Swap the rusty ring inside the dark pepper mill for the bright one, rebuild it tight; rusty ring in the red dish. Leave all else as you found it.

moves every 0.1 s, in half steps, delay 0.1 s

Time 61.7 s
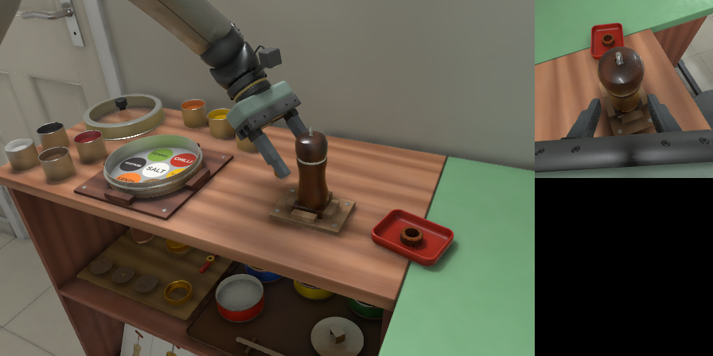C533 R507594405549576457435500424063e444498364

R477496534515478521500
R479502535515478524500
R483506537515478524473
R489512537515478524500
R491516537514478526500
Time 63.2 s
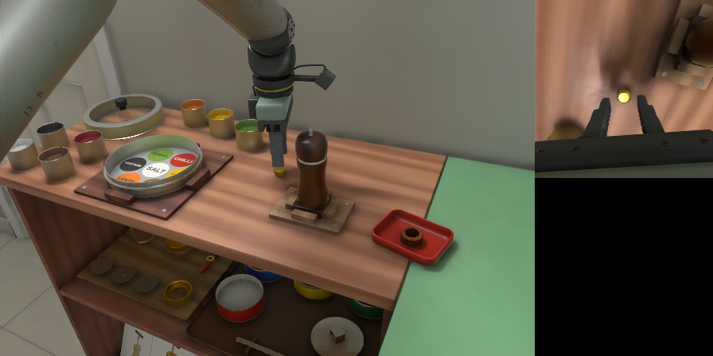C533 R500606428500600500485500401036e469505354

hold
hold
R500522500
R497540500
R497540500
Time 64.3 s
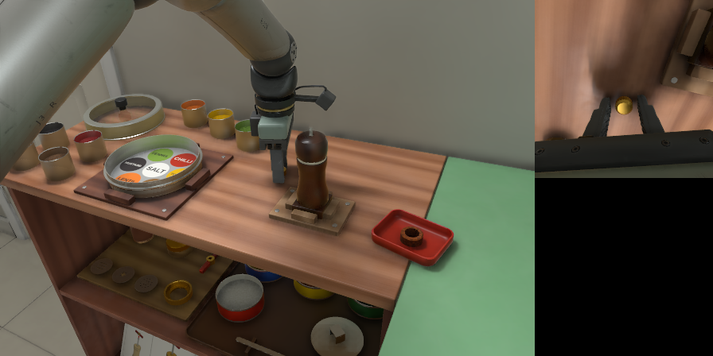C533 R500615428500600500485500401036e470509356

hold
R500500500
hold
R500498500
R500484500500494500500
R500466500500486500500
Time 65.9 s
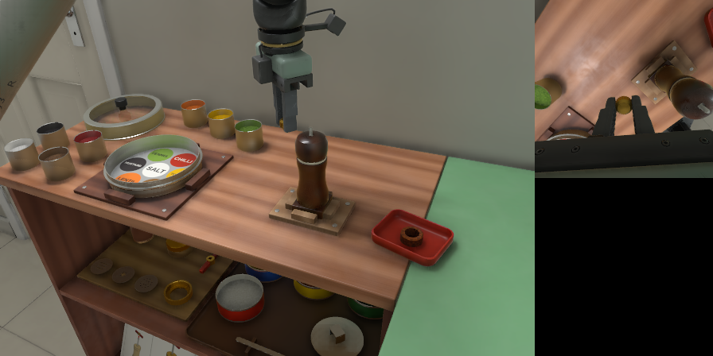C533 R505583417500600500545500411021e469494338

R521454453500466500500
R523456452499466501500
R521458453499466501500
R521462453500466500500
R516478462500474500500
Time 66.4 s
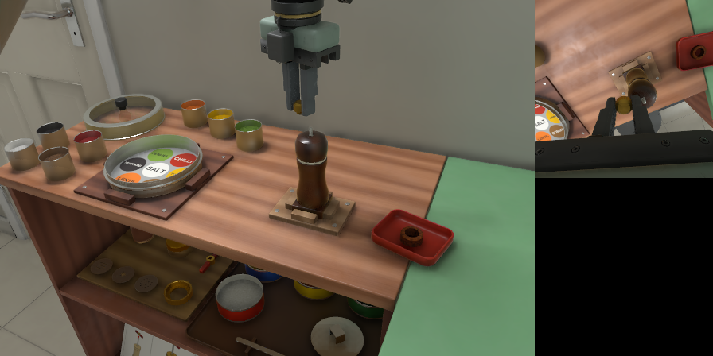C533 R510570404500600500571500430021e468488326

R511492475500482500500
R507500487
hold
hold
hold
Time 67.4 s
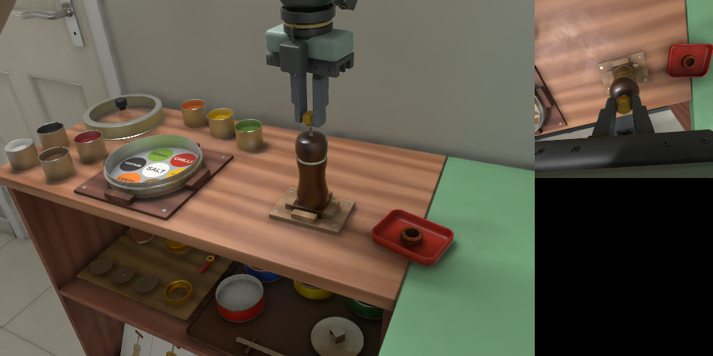C533 R512575399500600500579500439021e469489324

R500516500
R500510500
hold
hold
R500502500500546500500
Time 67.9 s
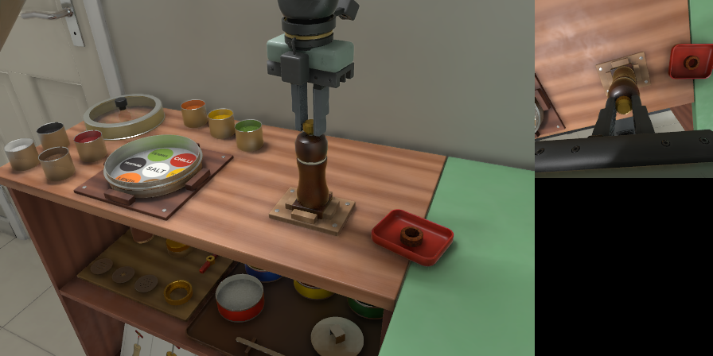C533 R512577399500600500576500435021e470489325

R500502500500592500500
R500502500500606500500
R500502500500606500500
R500502500499606499500
R500502500499606499500
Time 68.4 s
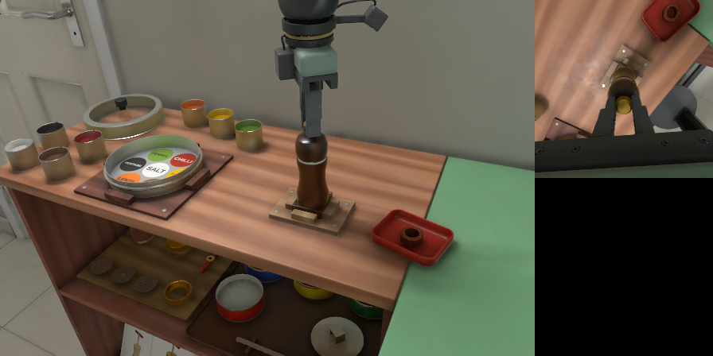C533 R512578399500600500486500401021e464487329

R500502500500608500500
R500502500500608500500
R500502500500606500500
R500502500500606500500
R500502500500606500500
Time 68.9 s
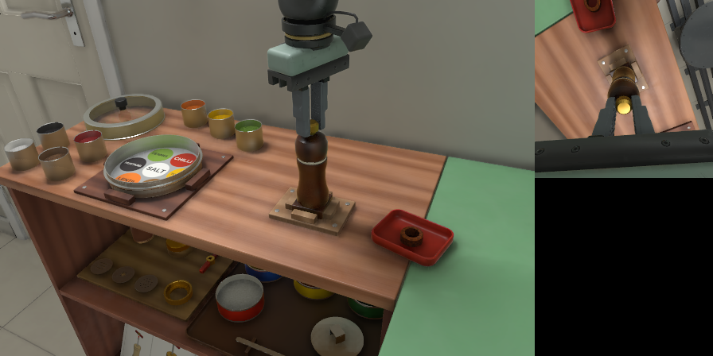C533 R512578399500600500408500460021e459485334

R500502500500606500500
R500502500500606500500
R500502500499606501500e490500513
R500502500499608501500
R500502500500608500500
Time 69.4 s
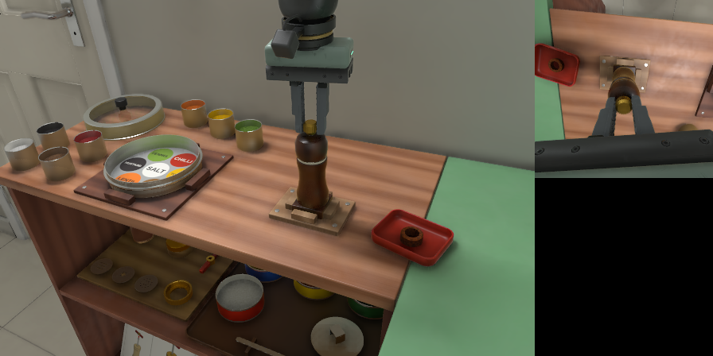C533 R512578399500600500413500549021e455485338

R500502500500606500500
R500502500500606500500
R500502500500606500500
R500502500500606500500
R500502500500606500500
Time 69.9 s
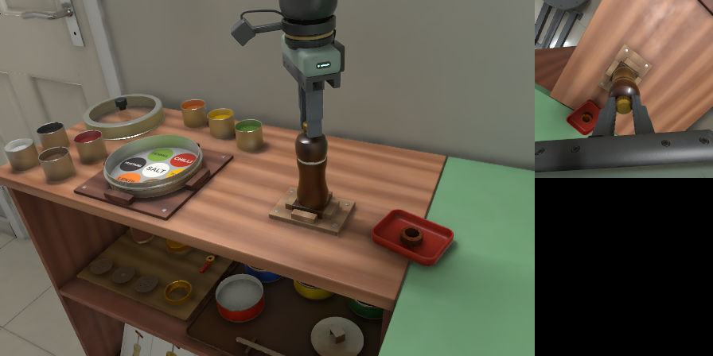C533 R512578399500600500506500600021e450485343

R500502500500606500500
R500502500500608500500
R500502500500606500500
R500502500500606500500
R500502500500606500500
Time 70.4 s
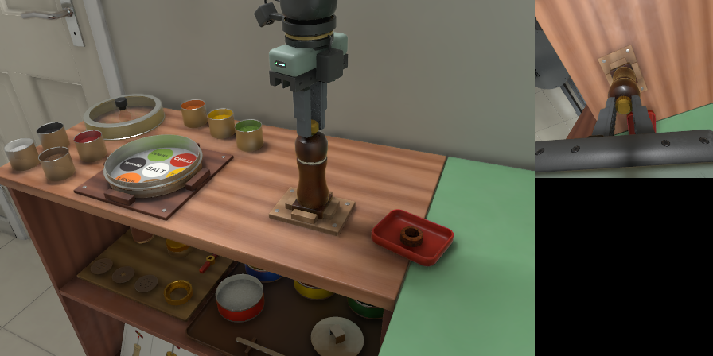C533 R512578399500600500588500547021e446486348

R500502500500608500500
R500502500500606500500
R500502500500606500500
R500502500500606500500
R500502500499606499500
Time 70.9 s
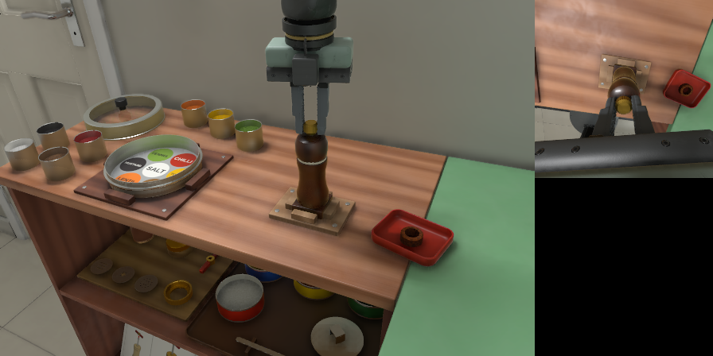C533 R512578399500600500591500458021e441488353

R500502500499600499500
R500500500500562500500
R500500500500520500510
R500500500500502500508
hold
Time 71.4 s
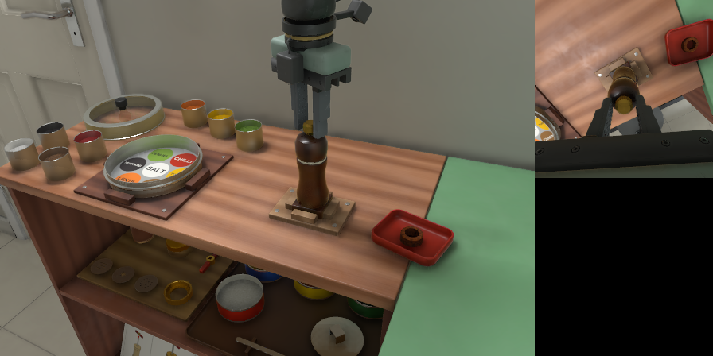C533 R512578399500600500561500421029e438489356

hold
R500500500500492500500
R500500500500456500500
R501500499500416500500
R500500500500396500500
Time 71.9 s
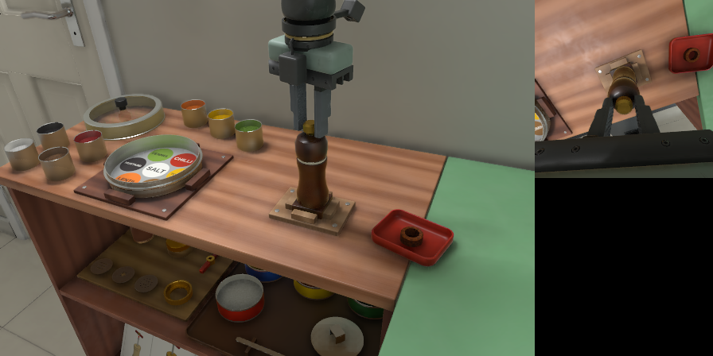C533 R512578399500600500584500446029e440488354

R500500500500392500500
R500500500500394500500
R500500500500394500500
R500500500500394500500
R500500500500394500500
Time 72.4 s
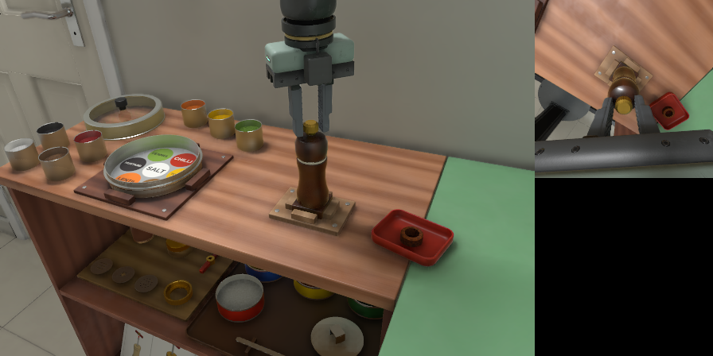C533 R512578399500600500585500552029e445486349

R500500500500394500500
R500500500500394500500
R500500500499394501500
R500500500499394501500
R500500500501392501500
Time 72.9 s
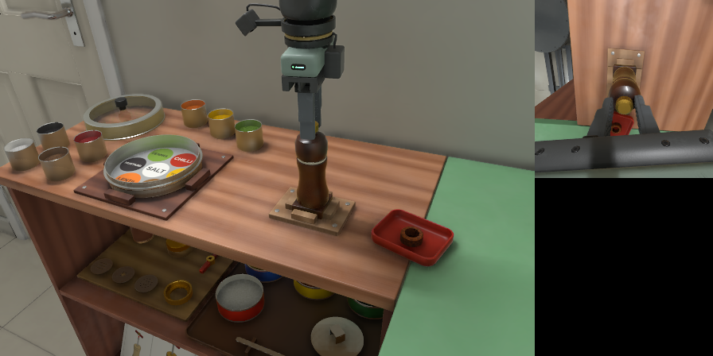C533 R512578399500600500500500600029e449485344

R500500500501392501500
R500500500500394500500
R499500501500394500500e521500479
R500500500500394500500
R503500500500394500500
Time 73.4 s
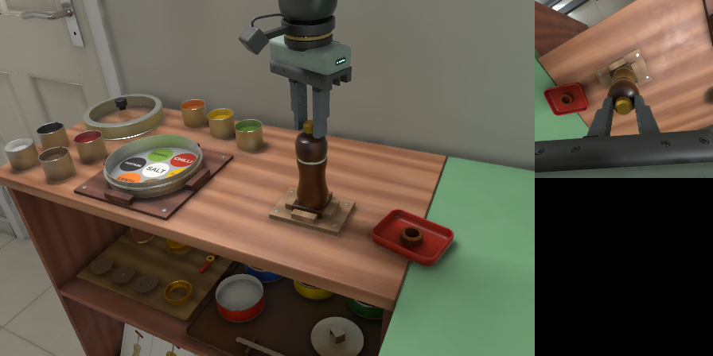C533 R512578399500600500421500561029e454485338

R499500501500394500500
R500500500500394500500
R500500500500394500500
R500500500500394500500
R499500499500394500500
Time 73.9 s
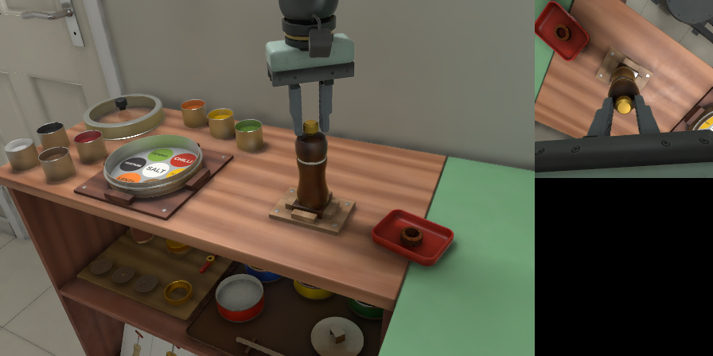C533 R512578399500600500407500464029e459485334

R500500500500392500500
R500500500500392500500
R500500500500394500500
R500500500500394500500
R500500500500394500500
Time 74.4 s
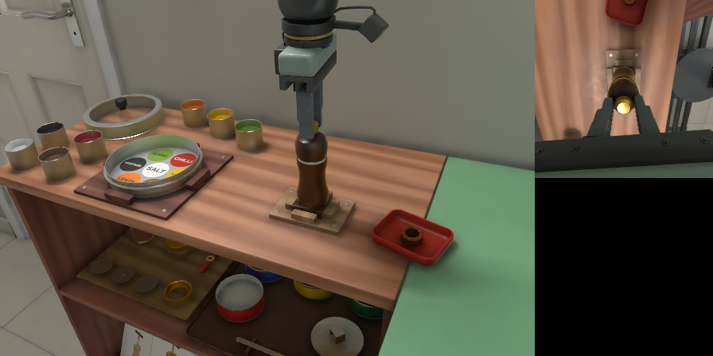C533 R512578399500600500492500400029e464487330

R500500500500394500500
R500500500500394500500
R500500500500394500500
R500500500500400500500
R500500500500438500500
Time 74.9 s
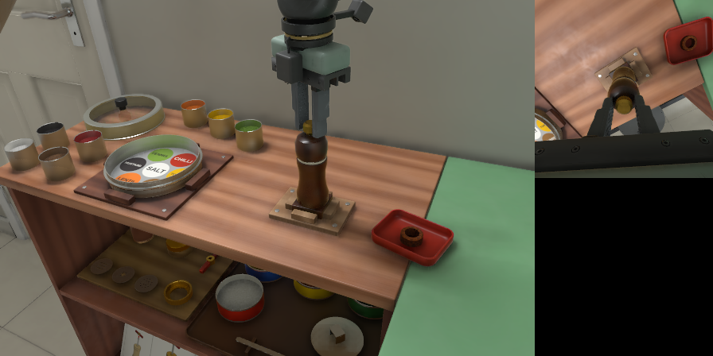C533 R512578399500600500577500436029e469489325

hold
hold
hold
R500500500500500500471
hold
hold
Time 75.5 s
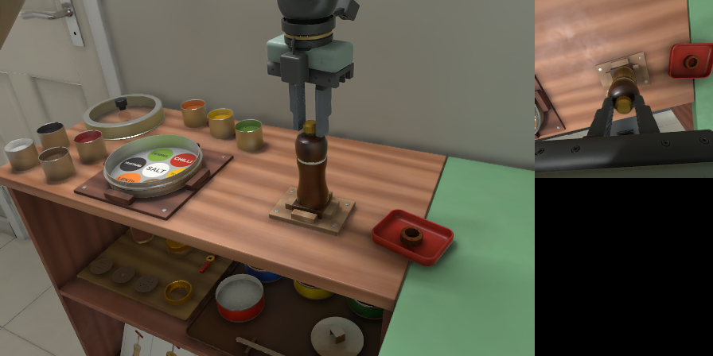C533 R512578399500600500579500438020e470489325

hold
R500500500500508500500
R500500500500546500500
R500500500500586500500
R500500500500602500500
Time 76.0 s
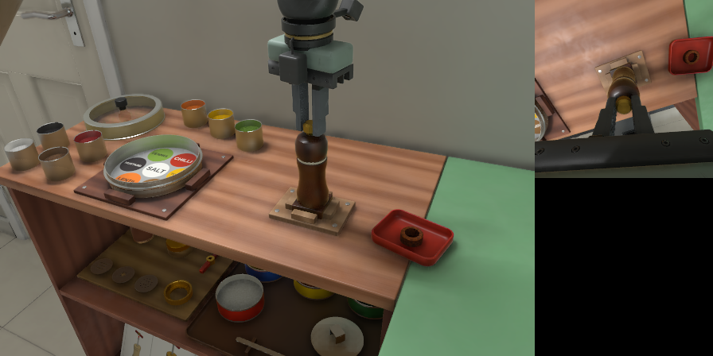C533 R512578399500600500562500421020e468488326

R500500500500606500500
R500500500500606500500
R500500500500606500500
R500500500500608500500
R500500500500608500500
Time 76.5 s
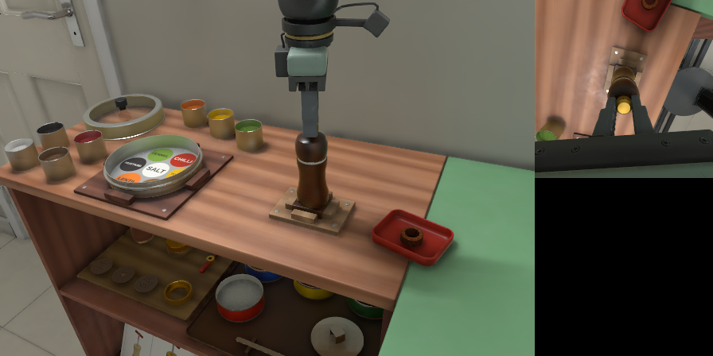C533 R512578399500600500466500406020e462486331

R500500500500606500500
R500502500500606500500
R500500500500606500500
R500500500500606500500
R500502500500606500500
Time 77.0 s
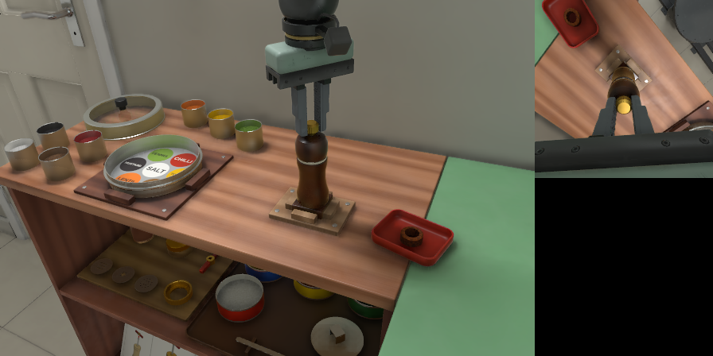C533 R512578399500600500400500490020e457485336

R500500500500606500500
R500500500500606500500
R500500500500606500500e489500511
R500500500500608500500
R500502500500608500500
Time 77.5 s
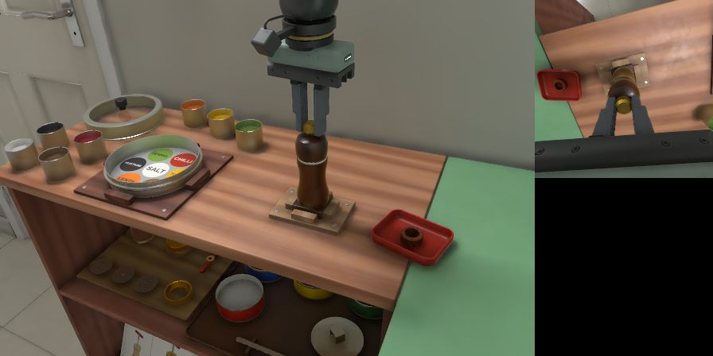C533 R512578399500600500432500573020e453485340

R500500500500606500500
R500500500500606500500
R500500500500606500500
R500500500500606500500
R500500500500606500500
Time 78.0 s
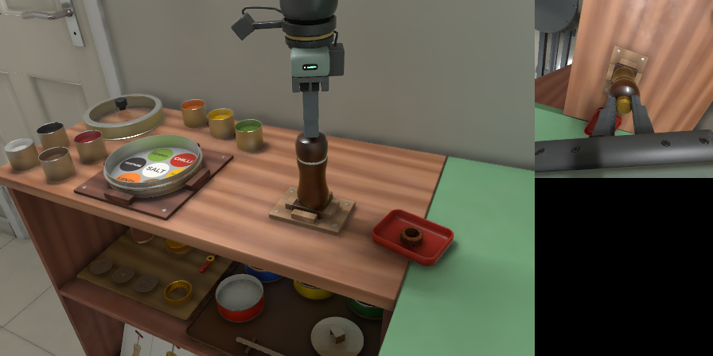C533 R512578399500600500536500593020e448485344

R500500500500606500500
R500500500500606500500
R500500500500606500500
R500500500500606500500
R500500500500608500500
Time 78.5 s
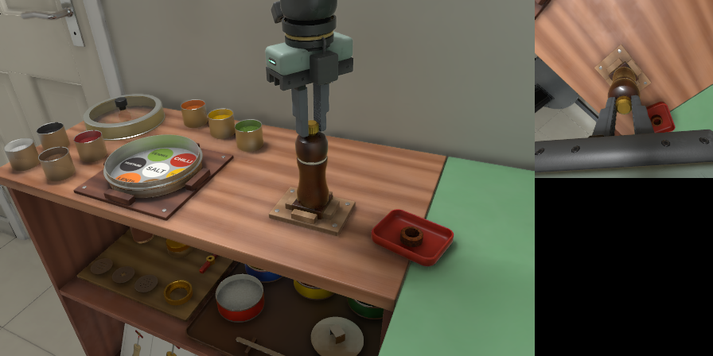C533 R512578399500600500596500528020e444486350

R500502500500606500500
R500502500500606500500
R500500500500606500500
R499500501500598500500
R499500501500562500500
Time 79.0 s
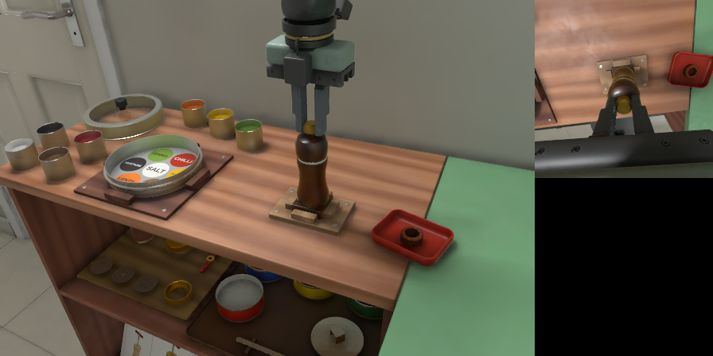C533 R512578399500600500569500427020e439489356

R500500500500522500510
R500500500500504500509
hold
hold
R501500499500492500500
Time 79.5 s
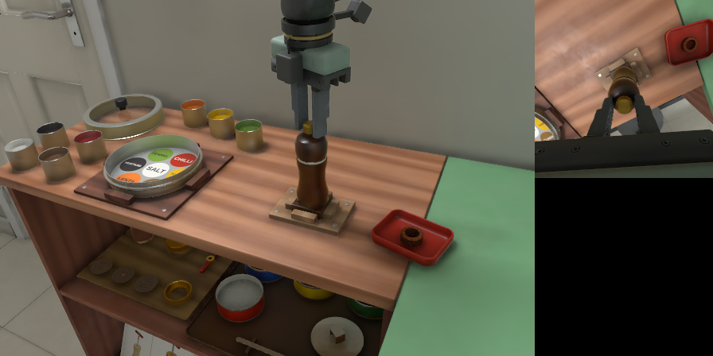C533 R512578399500600500561500421029e438489356

R501500499500454500500
R500500500500414500500
R500500500500396500500
R500500500500394500500
R500500500500394500500
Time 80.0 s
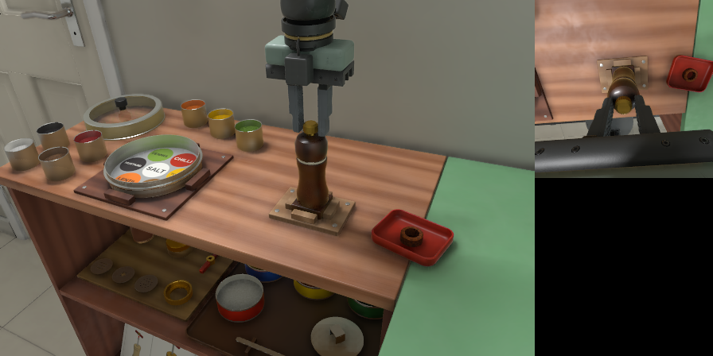C533 R512578399500600500596500474029e442487352

R500500500500394500500
R500500500499394501500
R500500500499394501500
R500500500501394501500
R500500500501394501500
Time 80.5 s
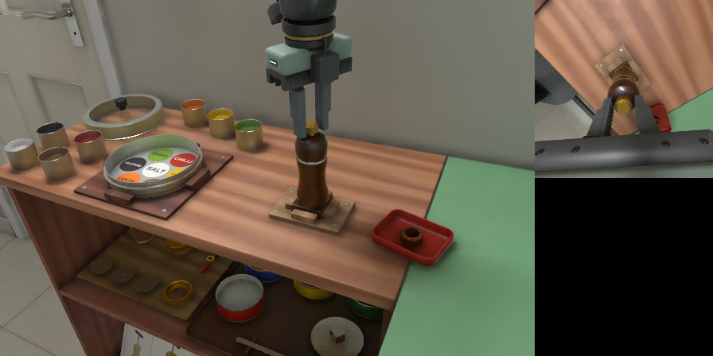C533 R512578399500600500566500575029e447486347

R500500500500394500500
R500500500500392500500
R500500500500392500500
R500500500500394500500
R500500500500394500500
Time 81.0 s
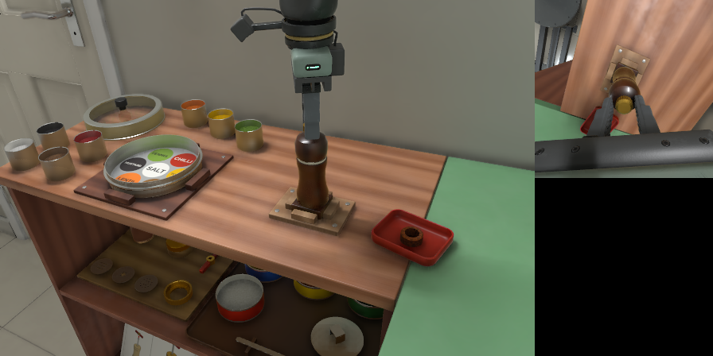C533 R512578399500600500479500598029e451485342

R500500500500394500500
R500500500500394500500
R500500500500394500500e523500480
R500500500500394500500
R500500500500394500500
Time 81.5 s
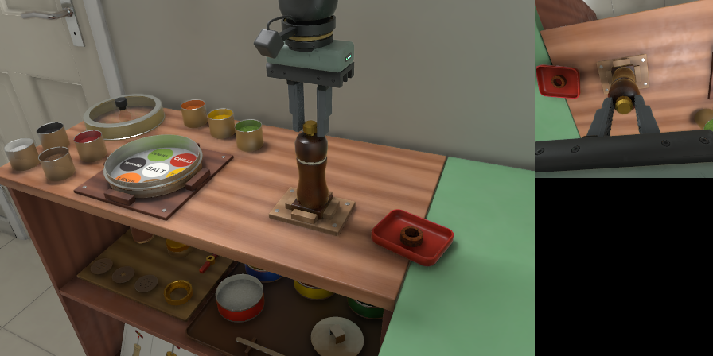C533 R513578399500600500403500524029e456485337

R499500501500394500500
R500500500500392500500
R501502499500394500500
R500502500500394500500
R500500500500392500500
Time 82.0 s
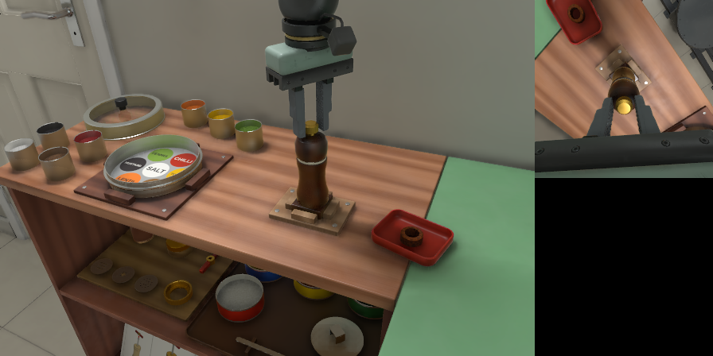C533 R512578399500600500428500430029e461486332

R500498500500394500500
R500500500500394500500
R500500500500394500500
R500500500500394500500
R500500500500394500500
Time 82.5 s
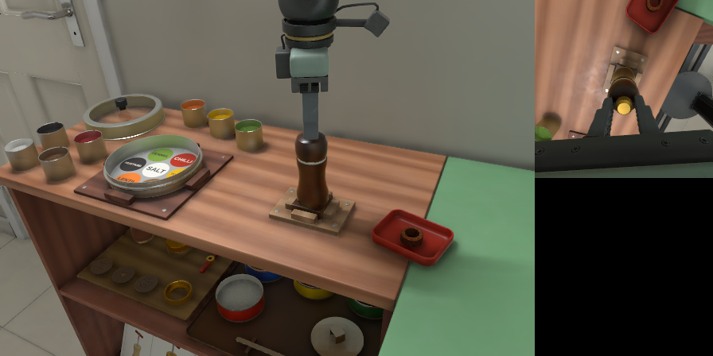C533 R512578399500600500512500401029e466487328

R500500500500392500500
R500500500500400500500
R500500500500438500500
hold
hold
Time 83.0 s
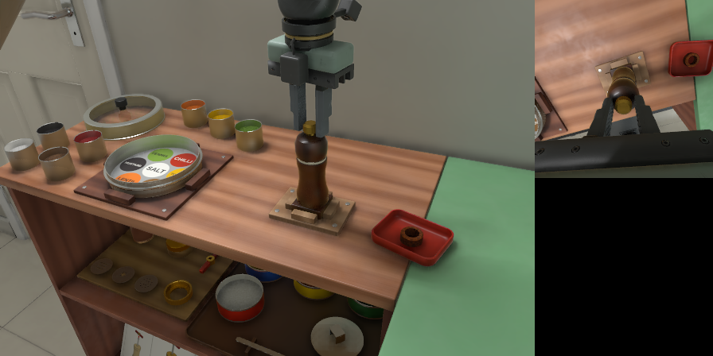C533 R512578399500600500579500439029e470489325

hold
R500500500500500500471
hold
hold
hold
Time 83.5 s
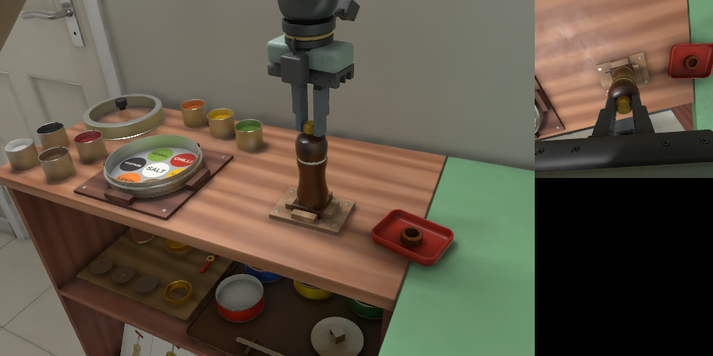C533 R512578399500600500579500438021e470489325

R500500500500524500500
R500500500500568500500
R499500501500598500500
R500500500500606500500
R500500500500606500500
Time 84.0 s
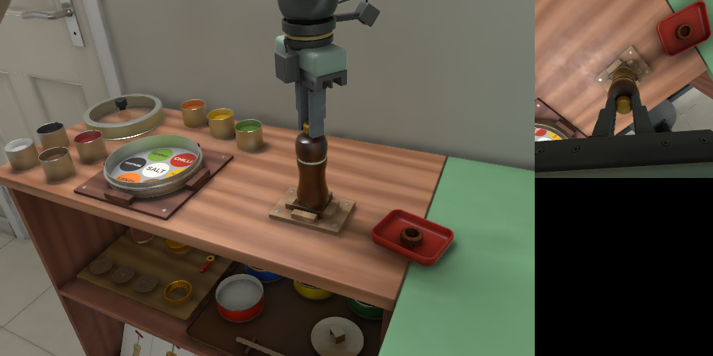C533 R512578399500600499516499401021e466487328

R500500500500606500500
R500500500500606500500
R500500500501606499500
R500500500501608499500
R500500500500606500500
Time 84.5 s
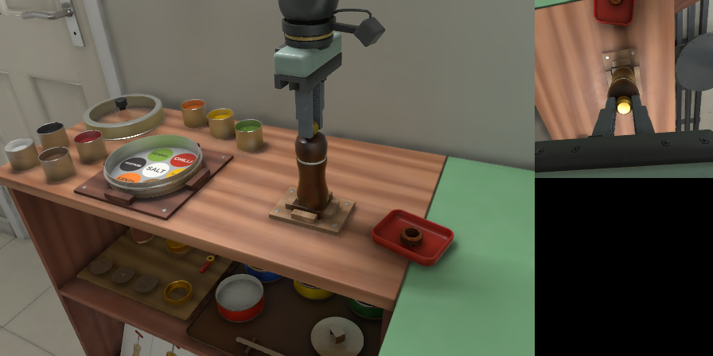C533 R512578399500600500431500428021e460486333

R501500501500606500500
R500500500500606500500
R500500500499606499500
R500500500499608499500
R500500500500608500500
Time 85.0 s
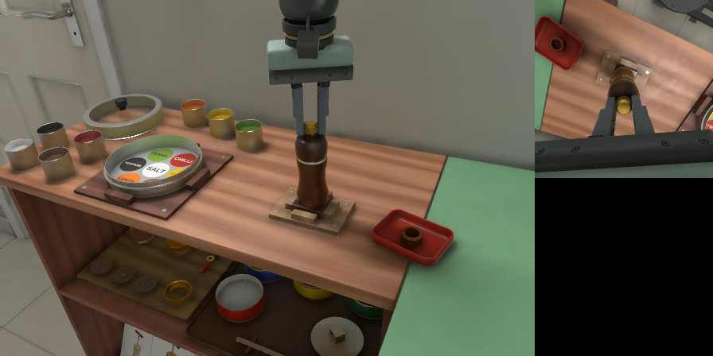C533 R512578399500600500402500521021e456485337

R500500500500606500500e487500510
R500500500499606499500
R500500500499606499500
R500500500500606500500
R501500499500606500500
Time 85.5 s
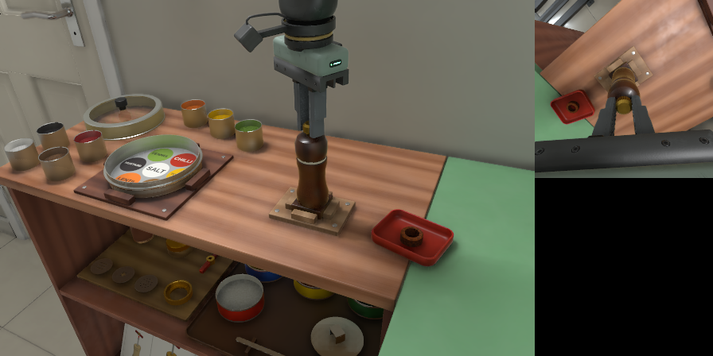C533 R512578399500600500476499597021e451485341

R500500500500608500500
R500500500497606500500
R500500500499606501500
R500500500500606500500
R499502499500606500500
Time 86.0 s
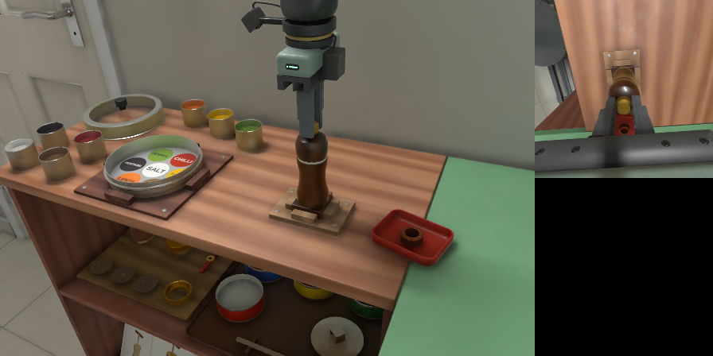C533 R512578399500600500570500571021e447486346

R500502500499606501500
R500500500499606501500
R500500500500608500500
R499502499500608500500
R500500500500606500500
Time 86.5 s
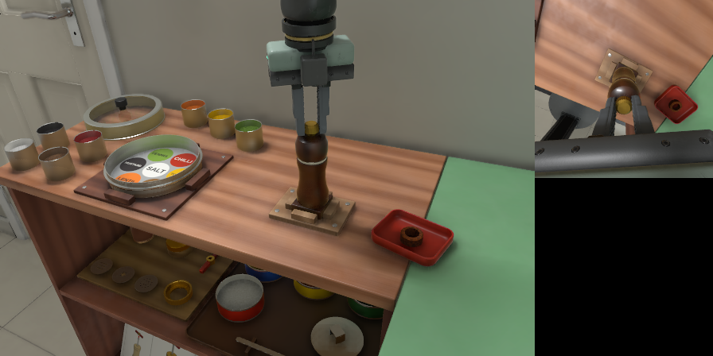C533 R512578399500600500599500487021e442487352

R500500500500606500500
R500500500500606500500
R500500500500582500500
R499500501500540500500
R500500500500510500510
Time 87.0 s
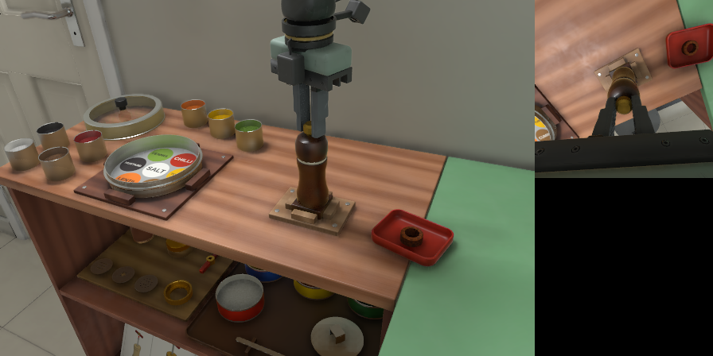C533 R512578399500600500561499421021e438489357

R500500500501500501508
hold
hold
R500500500500474500500
R500500500500432500500
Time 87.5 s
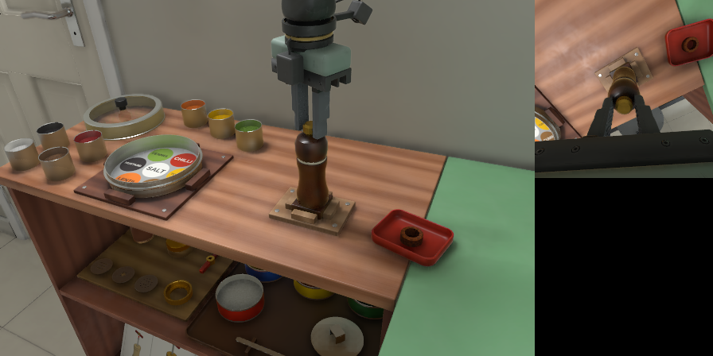C533 R512578399500600500567500426029e439489356

R500500500500404500500
R500500500500394500500
R500500500500394500500
R500500500500394500500
R500500500500394500500
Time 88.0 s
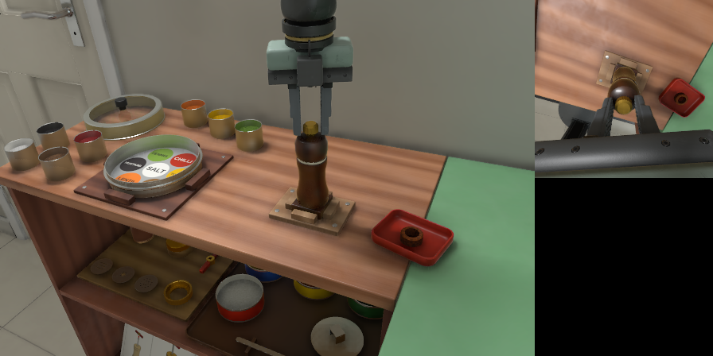C533 R512578399500600500599500514029e443487350

R500500500500394500500
R500500500500394500500
R500500500501392501500
R500500500501394501500
R500500500500394500500
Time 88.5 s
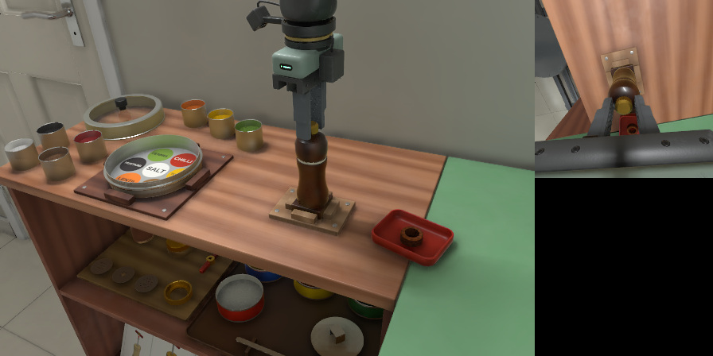C533 R512578399500600500540500592029e448485345

R500500500500394500500
R500500500500392500500
R500500500500394500500
R500500500500394500500
R501500499500394500500
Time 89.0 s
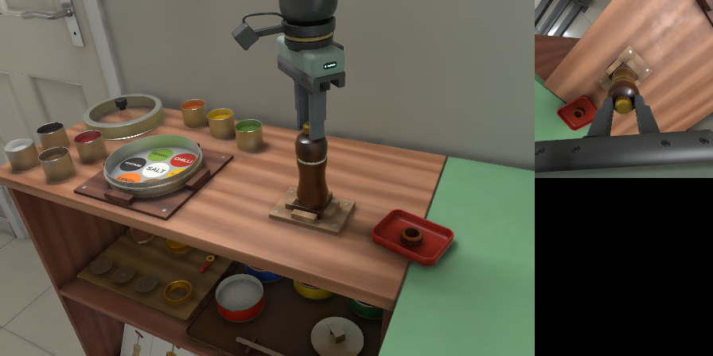C533 R512578399500600500435500576029e452485341

R500500500500394500500e521500479
R500500500500392500500
R500500500500394500500
R499500501500394500500
R500500500500394500500
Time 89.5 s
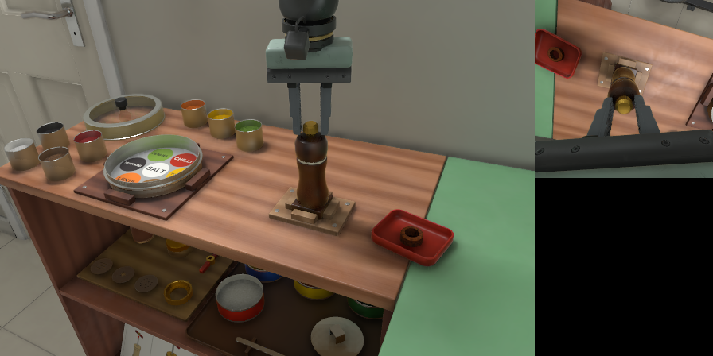C533 R512578399500600500400500494029e457485335

R501500499500394500500
R500500500500394500500
R500500500500394500500
R500500500500394500500
R500500500500394500500
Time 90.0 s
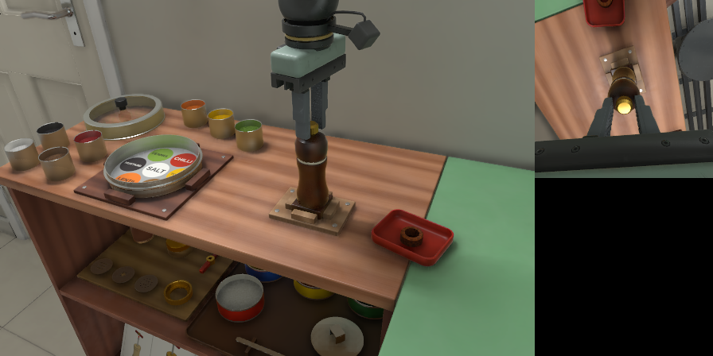C533 R512578399500600500462500408029e462486331

R500502500500394500500
R500502500500392500500
R500500500500394500500
R500498500500394500500
R500500500501394501500
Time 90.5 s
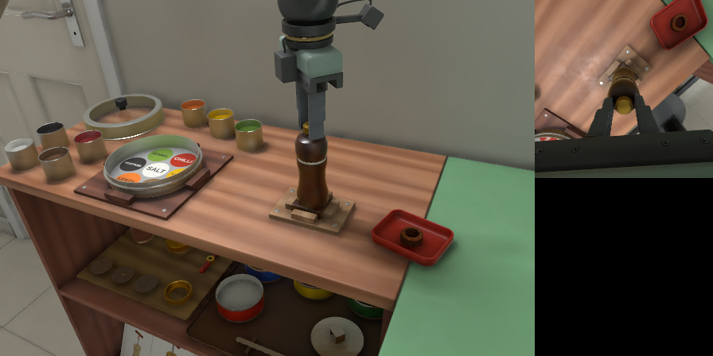C533 R512578399500600500551500414029e468488326

R500500500501418501500
R500500500500462500500
hold
R500500500500500500500
R500500500500500500500
